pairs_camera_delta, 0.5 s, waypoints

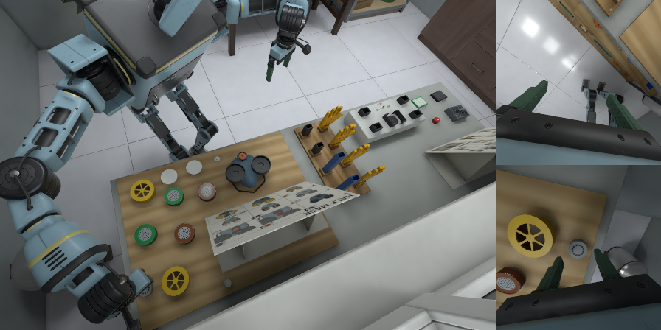R -317 366 655, -9 43 90, -69 62 -36, 58. L 122 -387 917, -9 43 90, -64 67 -39, 110. Base. Camera 839, 8 -43 -90

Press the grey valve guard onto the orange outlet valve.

R: position x=-2 y=+19 z=+35 rotation rx=+0.1 ry=+0.0 rz=+0.1 | L: position x=+0 y=+0 z=+0 | base forward=+0 left=+0 turn_left=+0.0
